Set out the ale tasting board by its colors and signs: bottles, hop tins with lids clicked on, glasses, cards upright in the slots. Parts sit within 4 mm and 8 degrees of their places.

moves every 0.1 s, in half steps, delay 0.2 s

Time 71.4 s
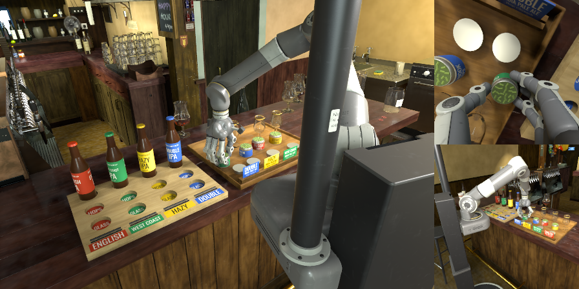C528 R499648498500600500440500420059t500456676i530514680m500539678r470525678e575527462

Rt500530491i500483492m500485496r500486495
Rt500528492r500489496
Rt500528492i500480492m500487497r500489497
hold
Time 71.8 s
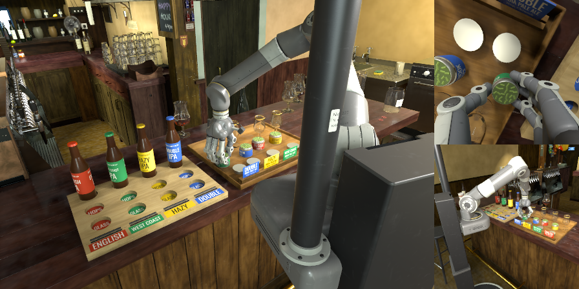C528 R499648498500600500440500420051t500460675i530514679m500534678r470521677e575527462

hold
R500482500e509496496
R498464499
R491454495
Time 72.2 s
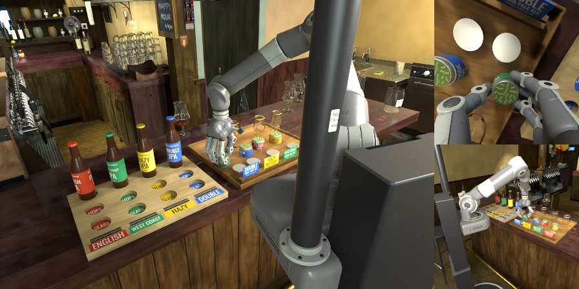C528 R499647498500600500440500420050t500460675i530514679m500534678r470520677e575527462

R480454486t500525494i500482493m500489498r500491497
R456468471500498500500t500528492i500480492m500487497r500489496
R432486457
R417496447500498500500e447504507
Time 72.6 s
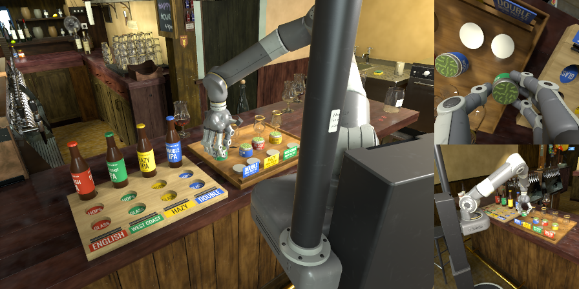C528 R496638496500600500440500420050t500460675i530514680m500534678r470520677e575522459

R411500441e440508508
R410502439500498500500e434510507
R410502439
R409502441499498502500
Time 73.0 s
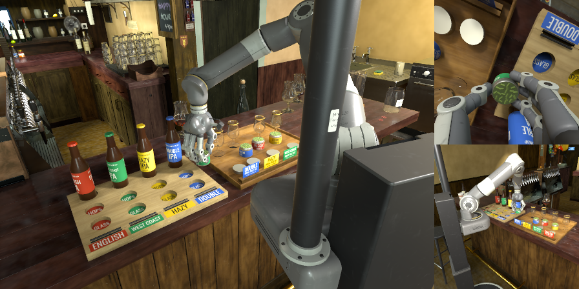C528 R477637484500600500441500419050t500460675i530514680m500534678r470520677e563522460

R409502441
R411502441500498500500e427518494
R412502440e425522493
R410502439502498501500e425520489
